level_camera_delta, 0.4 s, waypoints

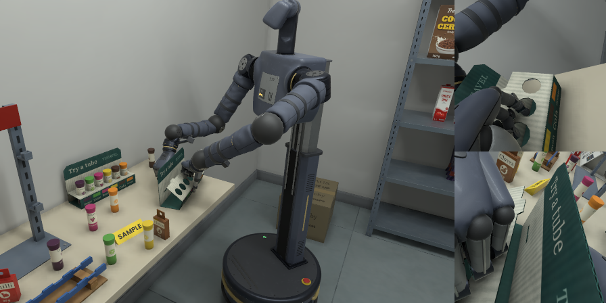R -217 677 1220, 18 98 -9, -46 0 -89, 34, tips 14 13 124, 15 80 125, 7 43 75, -10 40 66, -21 39 59. L -121 656 1211, -19 96 20, 24 24 -94, 54, tips 15 0 124, 15 -94 125, 6 -44 74, -10 -41 65, -22 -39 59. Base. Camera 1502, 1 39 92, 100 -4 0

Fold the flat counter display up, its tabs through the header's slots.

R500500500500500500499t501501501i500500500m500500499r500500500l500500500 L500500497500500500504t500502500i499495499m500500500r500500501l500500501 B500500500
